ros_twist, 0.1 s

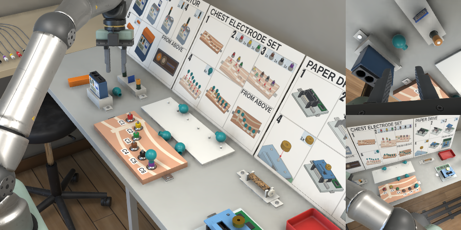R 524 370 945, -17 -24 -96, 83 -55 -1, 37. Camera -43 -967 1707, 42 73 -55, 86 -51 -2

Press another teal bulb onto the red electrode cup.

twist: {linear: {x: 0.013, y: 0.065, z: -0.149}, angular: {x: -0.33, y: 0.18, z: 0.68}}
gripper: {position: 0.037}
